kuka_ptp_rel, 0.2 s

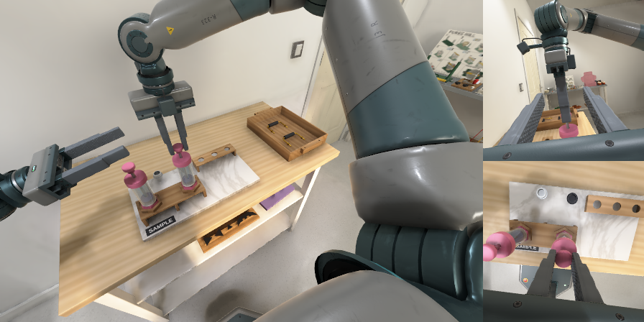R joints 126 24 -119 105 -60 71 68, 561 -97 1117, -1 0 -100, -1 -100 0, 28. L joints 69 51 -77 112 3 32 -104, 555 24 1189, 0 -98 17, -100 0 0, 70. Torso joints 733. Base. Camera 128 -41 1461, 61 -37 -70, -52 -86 0

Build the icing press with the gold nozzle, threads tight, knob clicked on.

R: PTP_REL {A1 0.09, A2 -0.03, A3 -0.24, A4 -0.01, A5 0.10, A6 -0.18, A7 -0.14}
R: GRIP(18.1)
L: PTP_REL {A1 -0.04, A2 -0.05, A3 -0.02, A4 -0.09, A5 -0.02, A6 0.04, A7 -0.02}
